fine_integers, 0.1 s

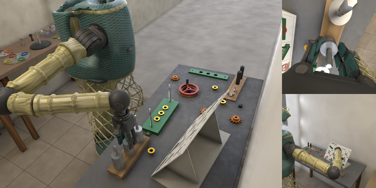R 510 -521 109, 0 0 -100, -100 2 0, 46. Base. Camera 982 -1028 862, -47 65 -59, 85 52 -10
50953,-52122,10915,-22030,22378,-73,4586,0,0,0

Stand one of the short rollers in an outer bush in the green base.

51004,-52057,13427,-22026,22375,-66,3605,2,1,0
